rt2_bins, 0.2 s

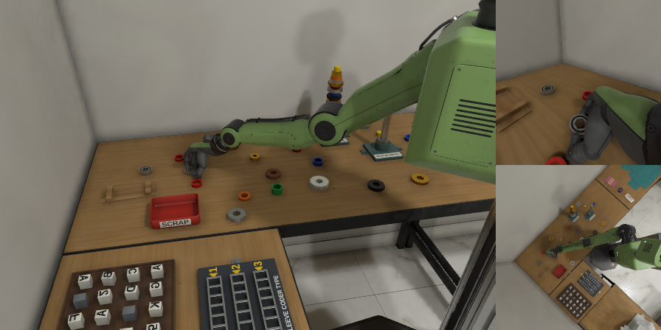R 745 -95 -2, 26 44 -86, 86 -50 1, 21, tips 17 21 107, 17 71 108, 6 44 65, -10 40 58. Base. Camera 94 696 704, 40 -72 -56, -88 -47 -2

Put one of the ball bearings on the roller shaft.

0 128 128 130 128 128 128 238 128 128 128 128 128 128 128 128 128 128 128 128 128 128 128
